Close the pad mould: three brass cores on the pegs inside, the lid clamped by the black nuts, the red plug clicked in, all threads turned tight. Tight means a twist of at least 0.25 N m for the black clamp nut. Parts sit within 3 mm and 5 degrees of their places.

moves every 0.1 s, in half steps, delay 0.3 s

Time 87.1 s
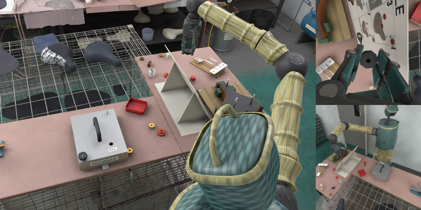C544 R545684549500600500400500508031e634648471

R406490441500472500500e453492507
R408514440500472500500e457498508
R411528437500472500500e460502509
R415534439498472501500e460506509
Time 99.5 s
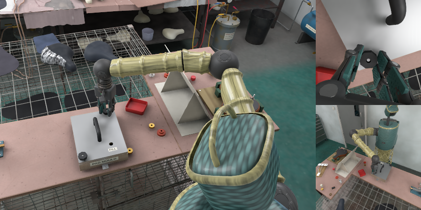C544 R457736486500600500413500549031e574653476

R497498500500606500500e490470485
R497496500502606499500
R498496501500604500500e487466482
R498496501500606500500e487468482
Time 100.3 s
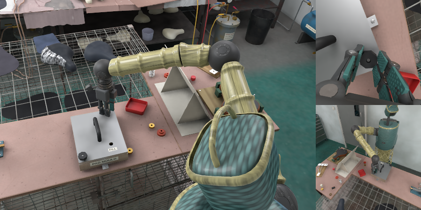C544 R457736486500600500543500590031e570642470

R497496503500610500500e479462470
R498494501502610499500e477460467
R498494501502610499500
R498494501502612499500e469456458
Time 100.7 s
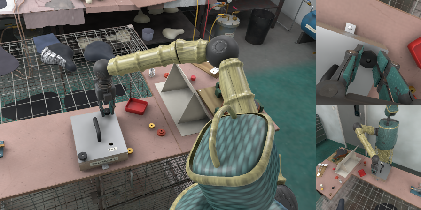C544 R457736486500600499596500529031e566633464

R498494501502610499500
R498494501502610499500e464458452
R498494501502612499500
R498494501502612499500e458462449
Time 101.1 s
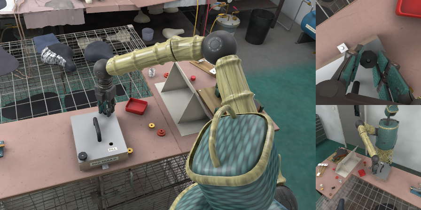C544 R456736486499600499580500440031e559623455

R498492501500610497500
R498492501500608497500e454468444
R498492501500576500500
R498492501500532500500
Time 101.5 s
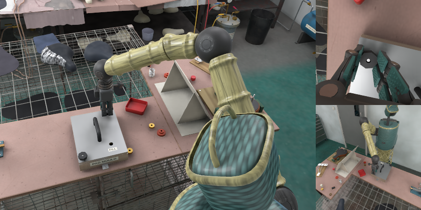C544 R456736486499600500508500400031e550615444

hold
hold
R498492501500500500515
hold
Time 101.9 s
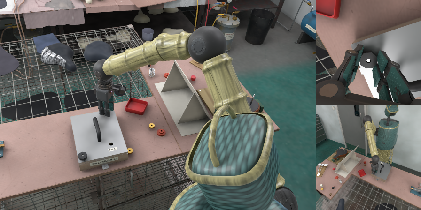C544 R457736486500600500473500404031e546612439

hold
hold
R500502500500484500500
R502500499500444500500e522516528
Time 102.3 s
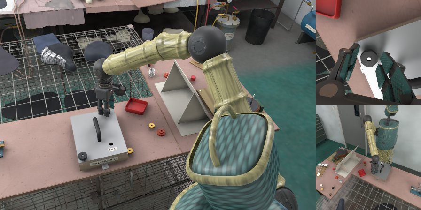C544 R456735486500600500473500404047e546612439

R502500499502406499500e538526547
R500502500500392500500
R500500500500390500500e540534552
R500500497500390500500
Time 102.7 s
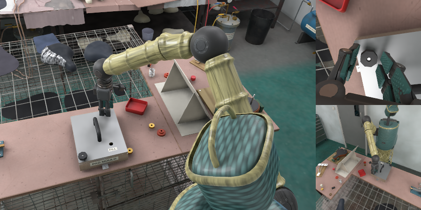C544 R456736486500600500512500401046e550615444

R500500500500392500500e535540546
R500500500500390500500
R500502500500388500500e531544542
R500500500500390500500e528544539
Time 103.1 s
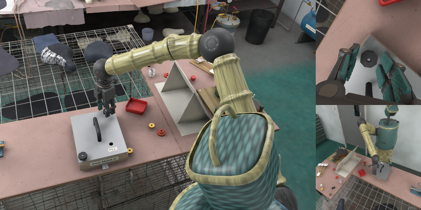C544 R456735486500600500575500434046e557620452

R500500500500390500500e526542536
R500500500500390500500e523540533
R500500497502392499500e521540530
R500502497502394499500
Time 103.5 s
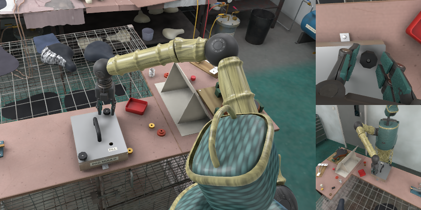C544 R456735487500600500599500512046e564630461

R499502498500396500500e514536522
R500500500500394500500
R500500500500396500500e516536521
R500498500500396500500
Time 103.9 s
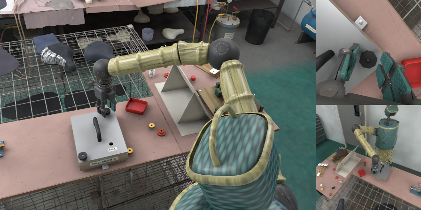C544 R456736486500600500550500586046e569640469

R500502500499396498500e510536518
R499500498500396500500
R499502498500396500500e510532515
R500498500500396500500
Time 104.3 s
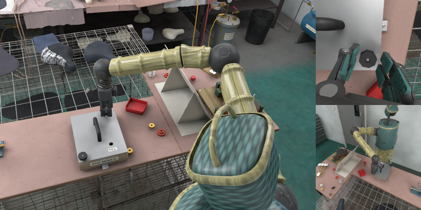C544 R456735486500600500473500596046e572648473

R502500499500394500500e508528512
R499500498500396500500e508530512
R499502498500394500500
R500500500500396500500e505526509
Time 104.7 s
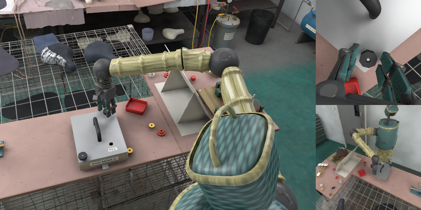C544 R456735487500600500418500557046e573652475

R502500499500396500500
R500500500500394500500e505526509
R499498498500396500500
R499502498500396500500e504524507
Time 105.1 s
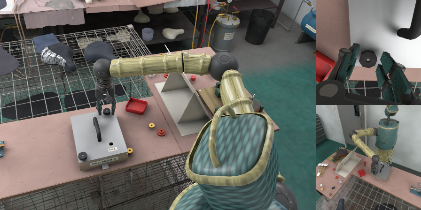C544 R457736486500600500404500471046e575660478

R499500498500396500500
R500500500500412500500e502520506
R500498500500452500500
R500500500500484500500
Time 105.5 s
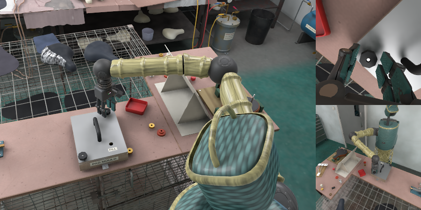C544 R456736486500600500454500411046e576664479

hold
hold
R500500500500502500476
hold
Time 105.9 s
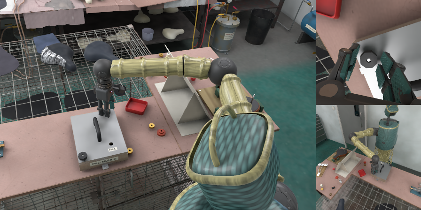C544 R456736486500600500475500403046e576666480

hold
hold
R500500500500512500500
R500500500500550500500e500490497
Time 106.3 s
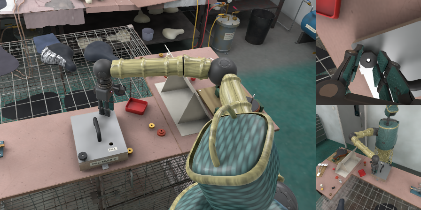C544 R456736486500600500474500403032e576666480

R500500500500586500500e499484496
R500498500500600500500e498480494
R500498500500604500500e498480494
R500498500500606500500
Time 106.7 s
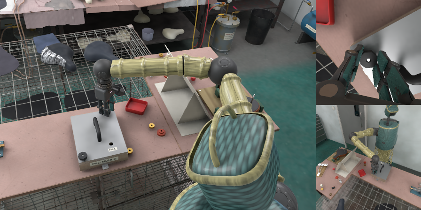C544 R456736486500600500442500419031e576664479

R500498500500604500500e496476493
R500498500500606500500
R499498498500604500500e495476491
R499498498500606500500
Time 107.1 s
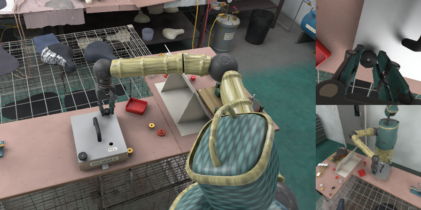C544 R456736486500600500401500484031e575659478

R499498498500606500500e494474490
R500498500500604500500
R498498501500604500500e491472487
R497498500500606500500e491474487
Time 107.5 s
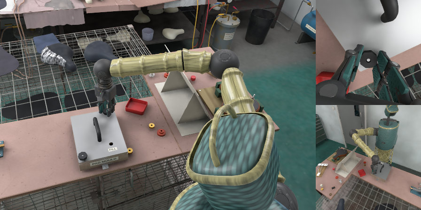C544 R457736486500600500420500560031e574653476

R497496500500604500500
R497496500500606500500e488468484
R498496501500606500500
R498496501500606500500e486466481
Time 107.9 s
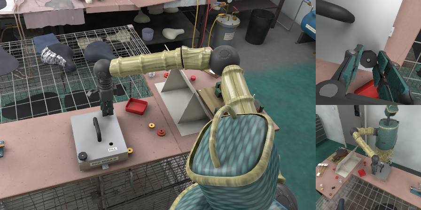C544 R457736486500600500476500597031e573649474

R498496501500606500500
R497496503500606500500e483464478
R497496503500608500500
R497496503500610500500e482462473
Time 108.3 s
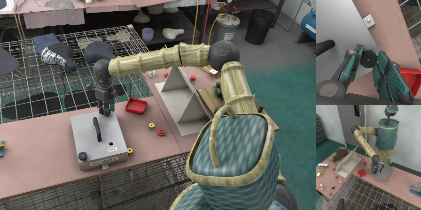C544 R457736486500600500553500585031e570641470

R498496501500610500500
R498494501500610500500e477458467
R498494501501610502500e473460465
R498494501503610500500
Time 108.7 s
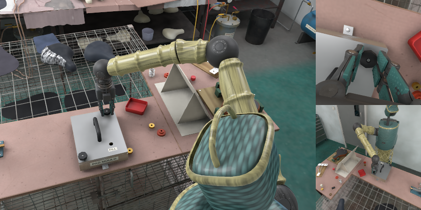C544 R457736486500600500598500519031e566633464

R498494501502610499500e468458457
R498494501502610499500
R498494501502610499500e462460451
R498494501502612499500
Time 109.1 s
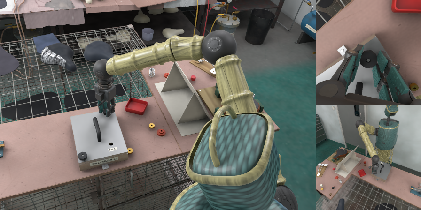C544 R456736486500600499580500440031e560625457

R498494501502612499500e457464445
R498492501502600499500
R498492501500562500500
R498492501501526502500
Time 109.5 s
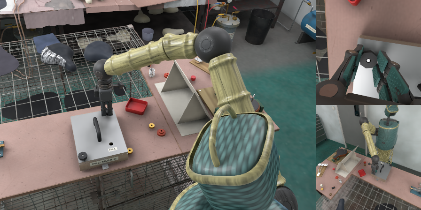C544 R457736486500600499511499401031e552617447

R498492501501512502500
hold
R498492501501508502515
hold
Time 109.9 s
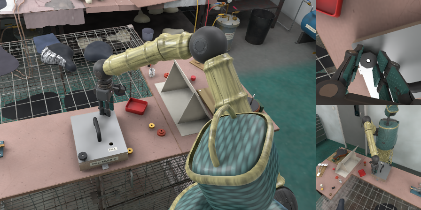C544 R457736486500600499478499402031e547613441

hold
R499500498
hold
hold
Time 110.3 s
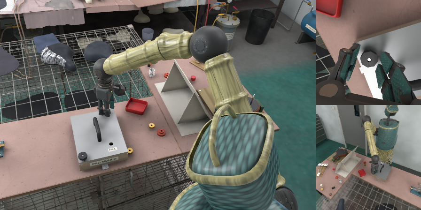C544 R457735487499600500476500403047e547613441

hold
hold
hold
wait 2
R502502499
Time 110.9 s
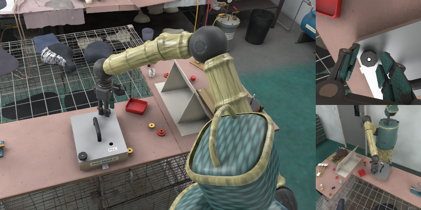C544 R456736486499600500474500403046e547613440

hold
R500500500
hold
R500492500
R502470499e492480473
R510446499e487458448
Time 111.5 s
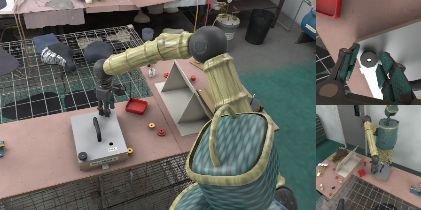C544 R457736486499600500474500403046e547613440

R527424498e495442430
R548418503e504438425
R568428520e526448451
R580438537e552460484
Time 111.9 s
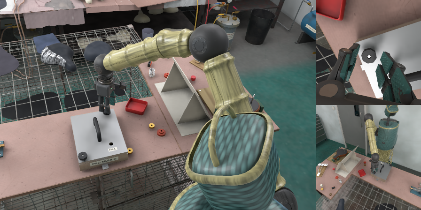C544 R459725486499600500475500403046e546605431

R583446544e564472503
R582446548e566478509
R578446547e563480509
R578448547e560484508
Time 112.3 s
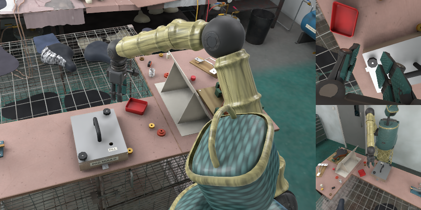C544 R476711493499600500474500403046e556595424

R579448551e560486508
R579448551500498497500e558488508
R580446552e556492510
R577448552e555494508
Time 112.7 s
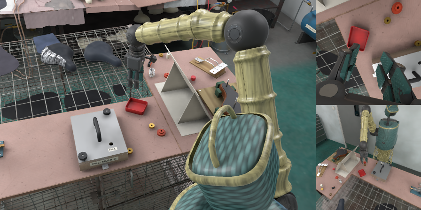C544 R493700503499600500475500403046e570591426

R577450552e553496509
R578452554e552498511
R580456555e549502513
R581462560e546508516
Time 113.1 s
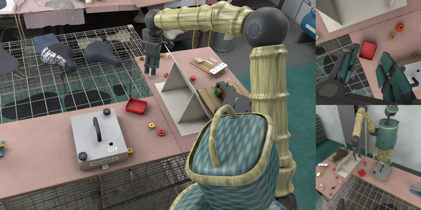C544 R508689514500600500475500403046e580590428

R579472561e542512521
R580482565e539516527
R579496569e535522531
R576510569e531530536
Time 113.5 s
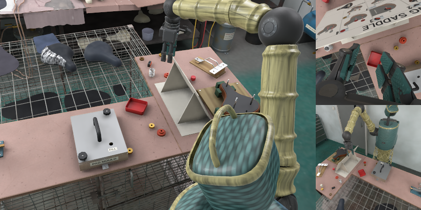C544 R528680528500600500475500403046e594591432

R572526570
R564542571
R556558568502498499500
R547570563e513548552
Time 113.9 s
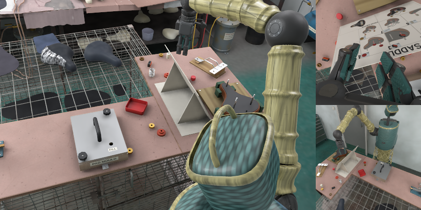C544 R545682543500600500475500403046e601597440

R537578558e511554552
R532584555e504556550
R527588553
R526586551
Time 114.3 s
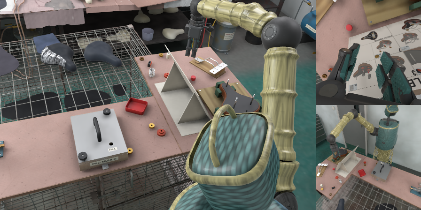C544 R555694556500600499476500403046e603605449

R528590550
R527590546
R521586540e503560540
R515576532
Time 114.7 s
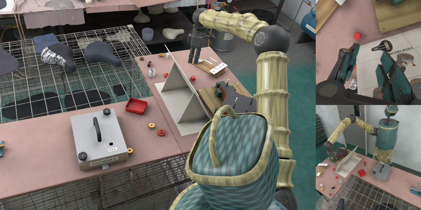C544 R563716569500600499476500403046e603622462

R511562522
R506548513
R502534506
R501522502
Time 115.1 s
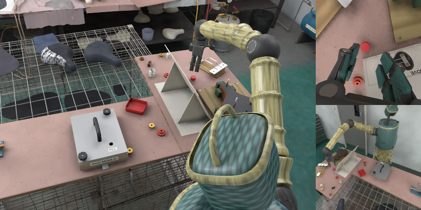C544 R567731576500600499476499403046e603632468

R500510500500498500500
hold
hold
hold
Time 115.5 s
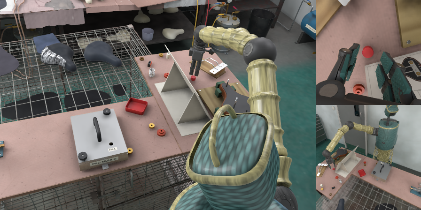C544 R568738578500600500476500403046e602636471

hold
hold
R499496498
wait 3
R498516501
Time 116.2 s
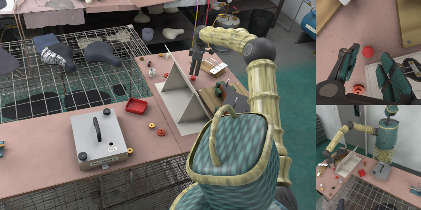C544 R568738578500600500477500403046e602637471

R498532501
R497540500
R499538498
R499530498e504516507
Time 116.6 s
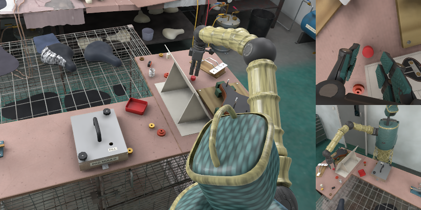C544 R568740578500600500477500403046e601638472

R499518498
R500508500
hold
hold
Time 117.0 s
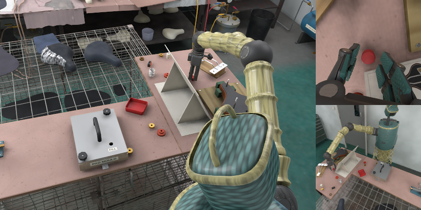C544 R567747578500600500477500403046e601641473

hold
R500500497500500500460
R499500498500500500460
R499498498500500500460
R499498498500500500465
